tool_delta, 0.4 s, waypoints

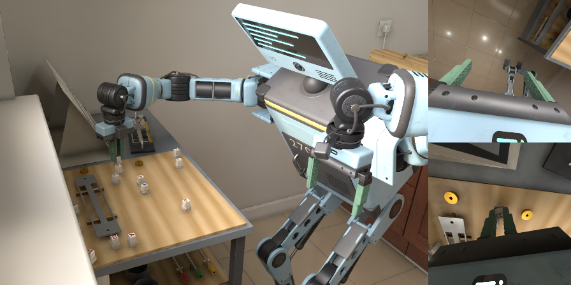R -292 645 1222, 0 100 -1, 69 1 73, 15. L 261 468 743, 0 100 0, -57 0 82, 110. Base. Camera 697, 1 43 90, 100 -3 0

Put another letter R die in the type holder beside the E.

R534536470500500513485 L500500500 B500500500
